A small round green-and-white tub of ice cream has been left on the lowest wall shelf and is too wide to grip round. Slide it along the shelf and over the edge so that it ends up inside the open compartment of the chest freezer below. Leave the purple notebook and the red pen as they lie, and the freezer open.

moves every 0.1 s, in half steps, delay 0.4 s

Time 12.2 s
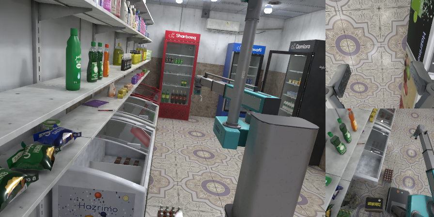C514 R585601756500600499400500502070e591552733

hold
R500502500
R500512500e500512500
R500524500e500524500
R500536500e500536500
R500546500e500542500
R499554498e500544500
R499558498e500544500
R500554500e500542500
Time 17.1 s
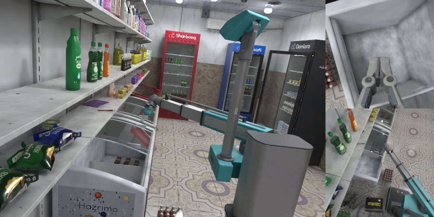C514 R468631662460573445408469525000e505595672

R392472411480502505500
R393472410479502503500
R392472411480502502500
R391474409479502501500
R392474411479502501500
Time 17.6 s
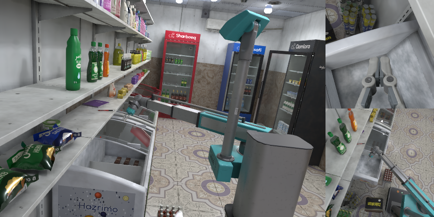C514 R438624637456559432410470532000e479595655

R392474411479502501500
R390474412480502498500
R391476409482502497500
R391478409481502495500
R392478411483502494500
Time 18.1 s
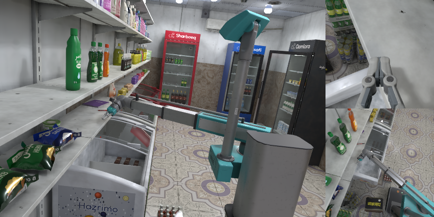C514 R408617612455545423411477539000e451595638

R390480412483502494500
R393482412484502493500
R404486420486502492500
R417488430489502493500
R435492445492500495500
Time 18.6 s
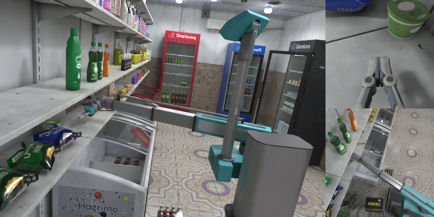C514 R377612587456534417410489543000e422595619

R450494458495500496500
R467496471495500496500
R481496483
R493498492
hold
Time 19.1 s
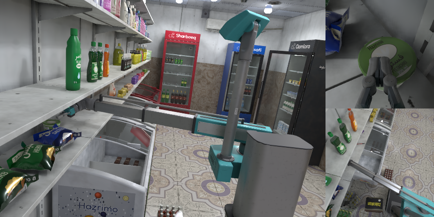C514 R356609570458529414410499544000e400595605

hold
hold
hold
R498512501507500496500
R496522500512500493500
R497520499513500495500
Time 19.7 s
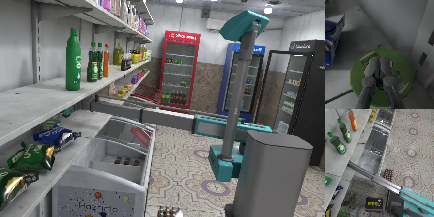C514 R354609567458528414410500544000e398595603

R499516498510500497500
hold
R500508500503500498500
hold
hold
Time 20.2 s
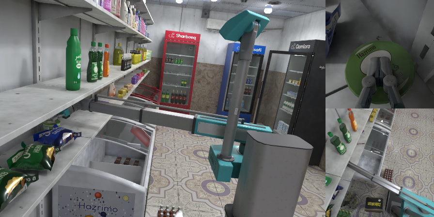C514 R353613567459536416410500544000e396595602

R504504507500500500500
R509502516
R518500531500500500500
R524500541
R529500553500502500500
R532500558
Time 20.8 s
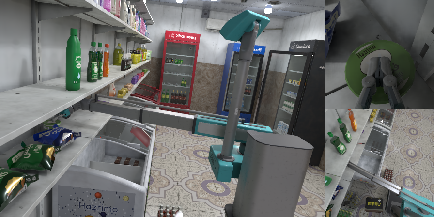C514 R354613569459536416410500544000e398595603

R536500560502502499500
R536500560
R535500559500502500500
R535502559
R536500558
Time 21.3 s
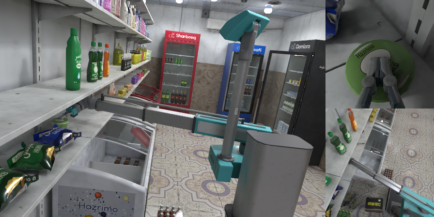C514 R362613582458536417411500545000e406595615

R535500559500502500500
R535500559
R535500556
R535500559500502500500
R534500557
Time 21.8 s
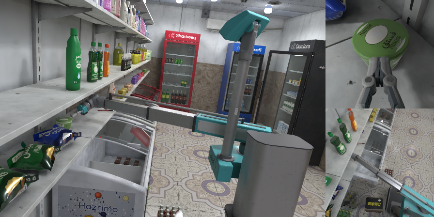C514 R372613599456536417412500547000e416595630

R534498557500502500500
R534500557
R535500559
R535500559500502500500
R535500559
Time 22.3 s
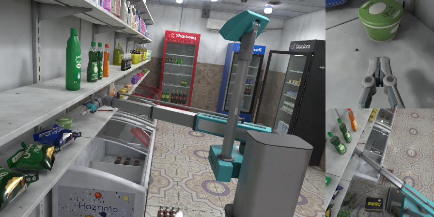C514 R382613614455536418412500548000e426595643

R535500556500502500500
R534500557
R535500559500502500500
R535500559
R535500556
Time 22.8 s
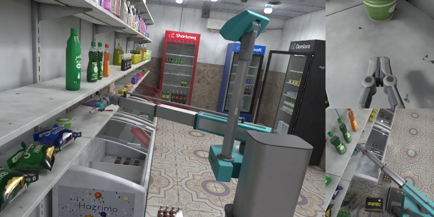C514 R392613630453536419413500550000e436595657

R532500551500502500500
R526500545
R518500531
R511500519
R505500509
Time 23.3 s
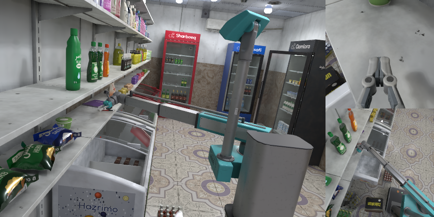C514 R402613646452536420414500551000e445595671

hold
hold
hold
hold
R495498491
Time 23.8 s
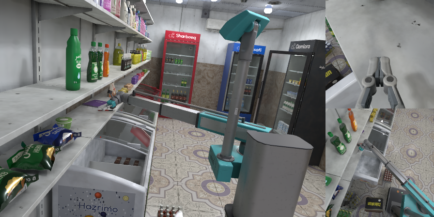C514 R405613651452536420414500551000e448595676

R486496480498500501500
R472492465497500502500
R460490452495500503500
R449488433495500503500
R438488414495500503500
R433488402495500503500
R433490398495502503500
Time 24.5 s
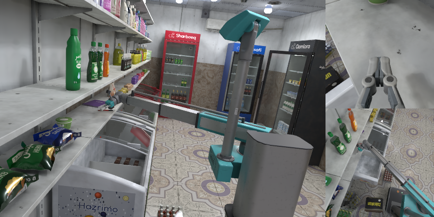C514 R400612645452534419414500551000e443595670

R435492394
R437494393498500501500
R440496391
R446498393
R454500402
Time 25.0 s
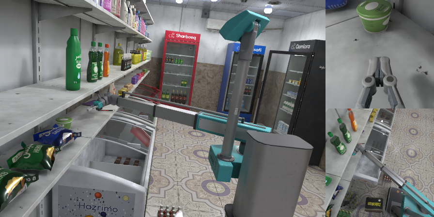C514 R382609620450528418414500552000e426595646

R461500414
R469502432502500499500
R477502446
R486502464502500499500
R492500479
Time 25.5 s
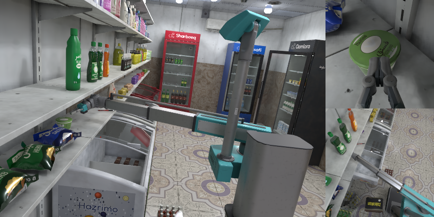C514 R367609592451528418414500551000e413595621

R497500490
hold
hold
R503504501503500498500
R504512502507500496500
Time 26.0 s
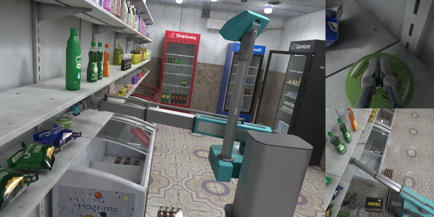C514 R362610580451529418414500551000e409595613

R502514503509500495500
R501514502509500495500
R500510500
R500506500503500498500
hold
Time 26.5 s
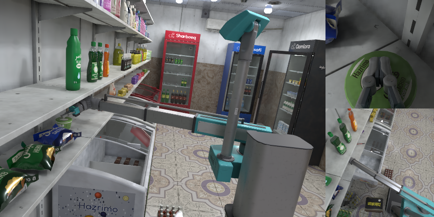C514 R362612581452534419414500551000e409595613

hold
R503506505502500499500
R507506512
R515506526
R519506535
R524506544
